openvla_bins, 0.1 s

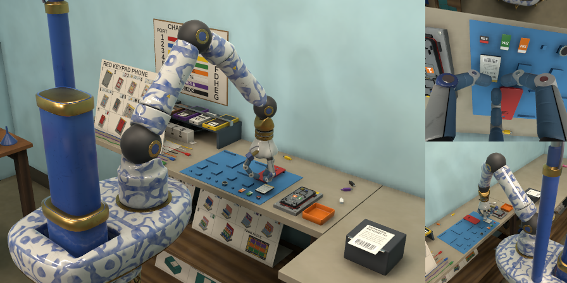R 166 123 1734, 1 92 40, -44 -36 82, 18, tips 0 -17 133, 15 9 132, -15 9 133. Base. Camera 838, 0 -92 -39

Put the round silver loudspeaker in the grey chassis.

107 126 133 127 133 130 33 128 128 128 128 128 128 128 128 128 128 128 128
